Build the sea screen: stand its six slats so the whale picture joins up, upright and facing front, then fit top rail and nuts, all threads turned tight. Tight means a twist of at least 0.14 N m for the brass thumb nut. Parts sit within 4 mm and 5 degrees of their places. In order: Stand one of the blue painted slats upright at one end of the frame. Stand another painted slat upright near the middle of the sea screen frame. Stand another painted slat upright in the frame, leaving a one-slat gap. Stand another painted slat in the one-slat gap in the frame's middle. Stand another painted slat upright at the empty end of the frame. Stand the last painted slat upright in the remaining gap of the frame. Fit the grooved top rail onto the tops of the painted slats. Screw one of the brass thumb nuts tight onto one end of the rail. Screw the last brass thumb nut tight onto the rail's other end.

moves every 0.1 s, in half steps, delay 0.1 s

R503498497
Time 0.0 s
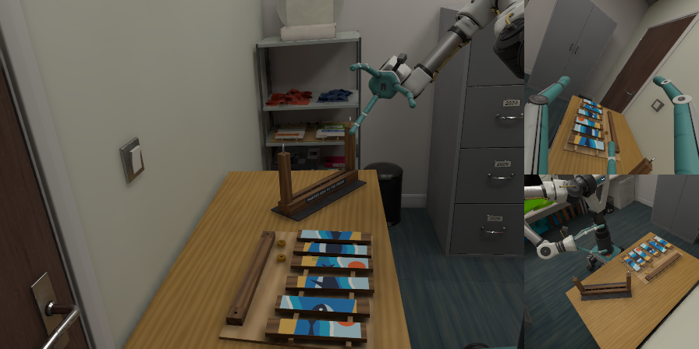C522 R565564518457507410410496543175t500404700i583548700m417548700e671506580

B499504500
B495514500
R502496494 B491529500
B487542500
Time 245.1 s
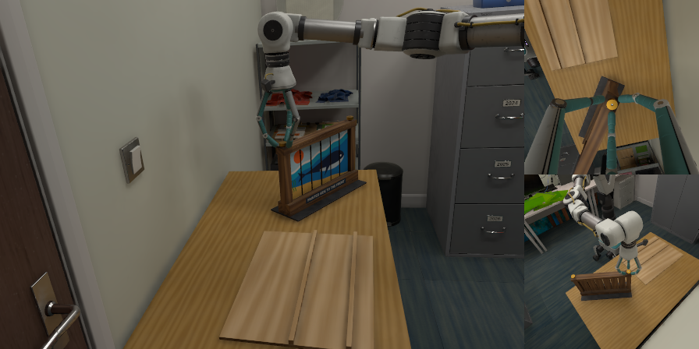C522 R509590531501600500434501575031t500478699i519511699m481511699e598526520

hold
hold
Rt500502500i498499500m502499500
Rt500508500i493496500m507496500
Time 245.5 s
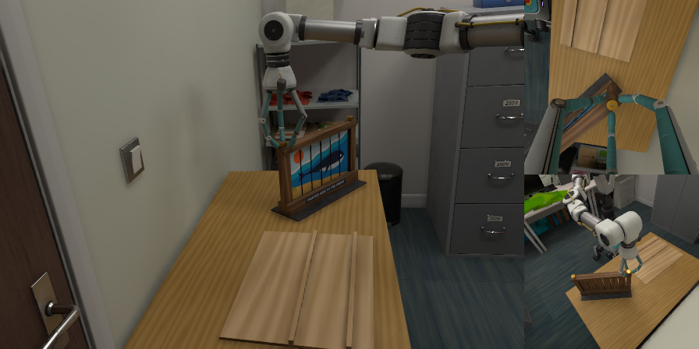C522 R509590530500600499412500547031t500478699i519511699m481511699e598526520

Rt500511500i490494500m510494500
Rt500501500i499499500m502499500
Rt500503498i494496497m506497497
Rt500508496i488493494m512493494
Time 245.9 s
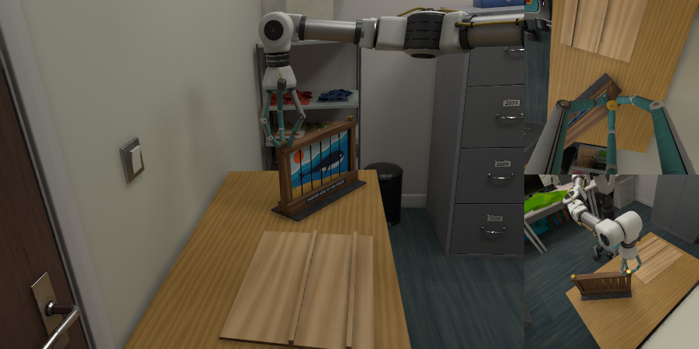C522 R509590530500600499412500547020t500484700i514508700m486508700e598526520

R503496497500506500500t500506498i491495497m508495497
R503494497500542500500t500506498i490495497m509495497
R503494497500582500500t500507498i489495496m510494496
R503496497500616500500
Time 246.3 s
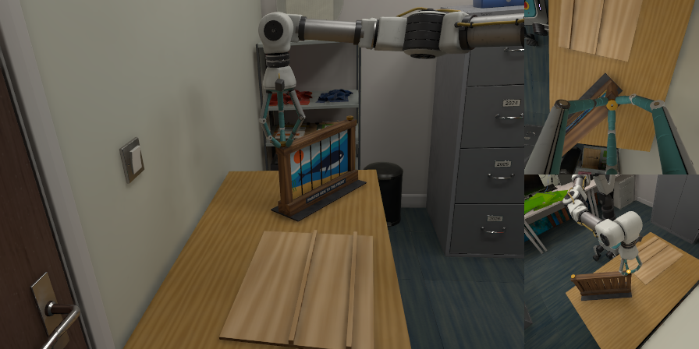C522 R509590530500600499417500556017t500486698i514507699m487508699e598526520

R503496497500630500500
R503496497500636500500
R503494497500638500500t500508497i487495495m511493495
R503494497500640500500t500509497i485494495m513492495
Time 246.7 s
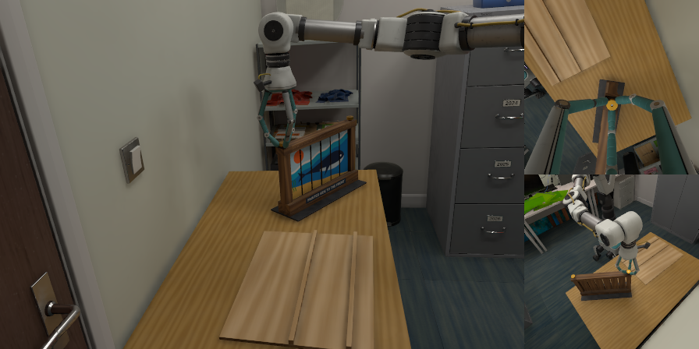C522 R509590530500600499473501596017t500486698i514507699m487508699e598526520

R503496497500640500500t500511496i483493494m515491494
R505496498500640500500
R505494498500640500500
R504494500500640500500t500510497e492510493
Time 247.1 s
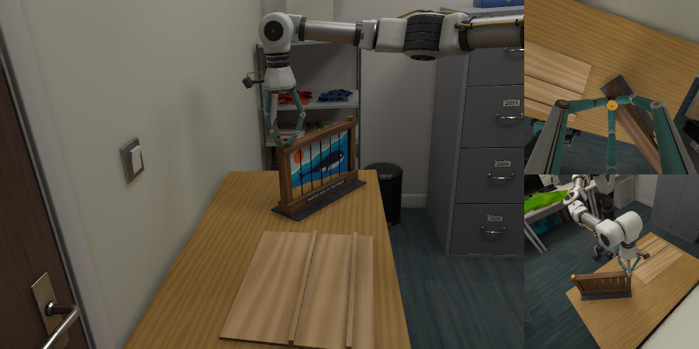C522 R508590530500600499547501588016t500486698i513507699m488508699e598527520

R505494498500642500500
R505496498500642500500
R505496498501640498500
R505494498501640498500
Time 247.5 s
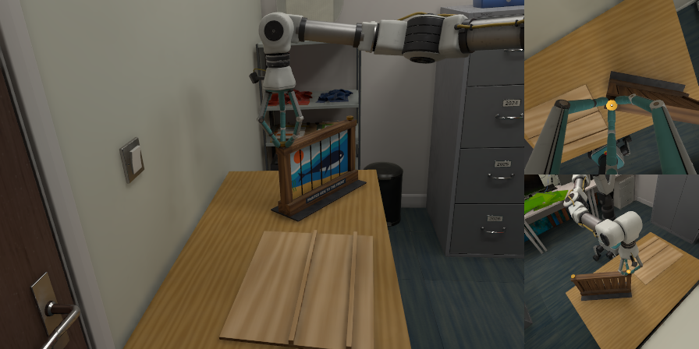C522 R508590531499600500595501531016t500486698i513506699m488507699e598528520

R505494498500640500500
R504494495500640500500
R506494496500640500500i484495494
R504496495500640500500
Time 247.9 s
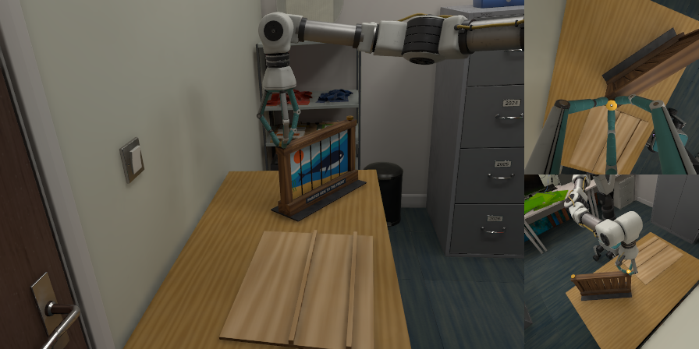C522 R508590531500600500590500456016t500486698i512506699m487507699e598529520

R504496495500640500500
R504496495500640500500
R503496497500640500500
R503494497500640500500
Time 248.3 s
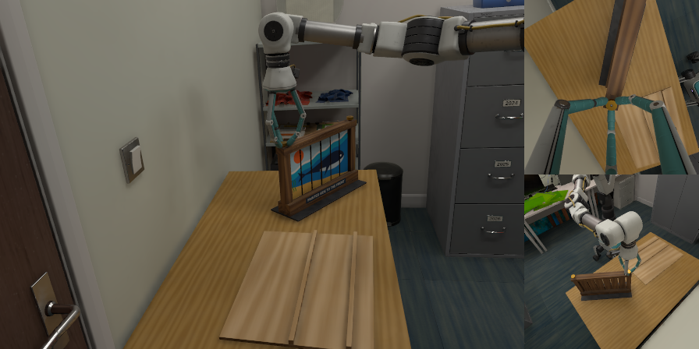C522 R509590531500600500535500406016t500486698i512507698m487507699e598529520

R503494497500640500500
R503494497500640500500
R503496497500640500500
R503496497500640500500
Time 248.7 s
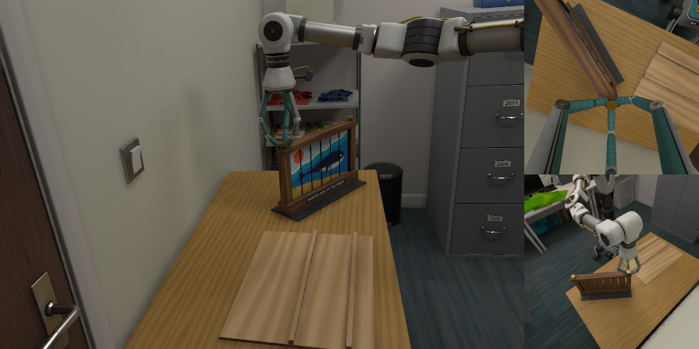C522 R509590531500600500460500408016t500486698i512507699m487507699e597530519

R503496497500634500500
R503494497500598500500
Rt500508497i487495495m514493495
R503494497500524500500t500506498i490496497m511495496
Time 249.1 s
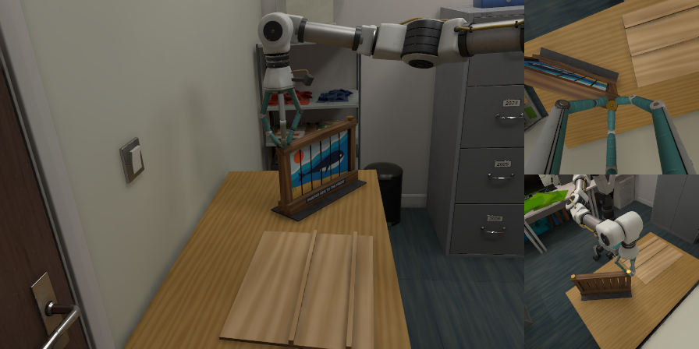C522 R509590531500600500412500452016t500486698i512507699m487507699e597531519

hold
Rm511494496
hold
R503496497t500505499i492497497m508495497
Rt500502499i497499499m503498499
Rt500499500i501500500m499500500
Rt500499500i501501500m499501500
Rt500498500i501501500m499501500
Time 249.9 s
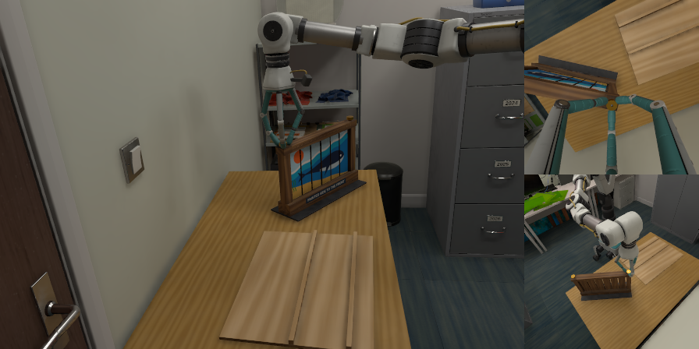C522 R509590531501600500410500457019t500485698i514507699m486508699e597531519

Rt500498500i502502500m498501500
Rt500497500i503502500m497502500
Rt500497500i503502500
Rt500497500i503502500m498501500
Rt500497501
